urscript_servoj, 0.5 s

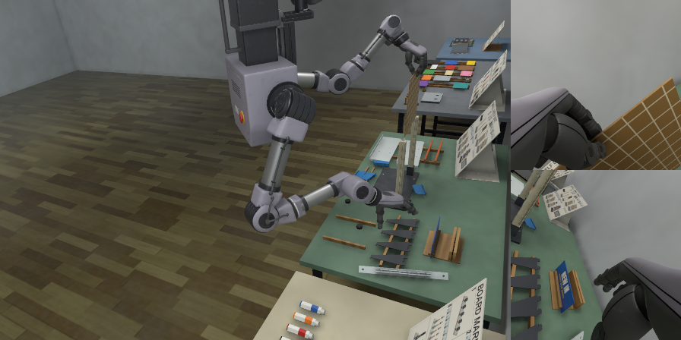R joints -32 9 132 0 -48 0, 351 -305 225, 26 -11 -96, 96 12 25, 96, tips 15 -12 123, 26 105 124, 5 106 125, -16 106 122, -40 102 103. L joints 71 -5 65 27 -101 -30, 705 130 569, 5 -7 -100, -67 74 -9, 0, tips 15 -41 124, 21 -53 125, 5 -53 125, -12 -43 56, -28 -40 50. Torso joints 572. Base. Camera -334 -1282 1095, 19 85 -49, 96 -27 -10
servoj([-0.5526, 0.1634, 2.2985, 0.0032, -0.8418, 0.0017]) # right
rq_move(0) # right
set_thumb([0.015, -0.012, 0.123]) # right
set_index([0.026, 0.105, 0.124]) # right
set_middle([0.005, 0.106, 0.125]) # right
set_ring([-0.016, 0.106, 0.122]) # right
set_little([-0.040, 0.102, 0.103]) # right
servoj([1.2336, -0.0895, 1.1259, 0.4674, -1.7709, -0.5221]) # left
rq_move(255) # left
set_thumb([0.015, -0.041, 0.124]) # left
set_index([0.021, -0.053, 0.125]) # left
set_middle([0.005, -0.053, 0.125]) # left
set_ring([-0.012, -0.043, 0.056]) # left
set_little([-0.028, -0.040, 0.050]) # left
set_torso([0.572])
set_base([0.000, 0.000, 0.0000])

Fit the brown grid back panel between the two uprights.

servoj([-0.5516, 0.1627, 2.2981, 0.0033, -0.8419, 0.0010]) # right
servoj([1.2077, -0.0939, 1.1542, 0.4576, -1.7608, -0.5328]) # left
rq_move(254) # left
set_thumb([0.020, -0.069, 0.109]) # left
set_index([0.020, -0.036, 0.117]) # left
set_middle([0.005, -0.039, 0.117]) # left
set_little([-0.027, -0.040, 0.051]) # left
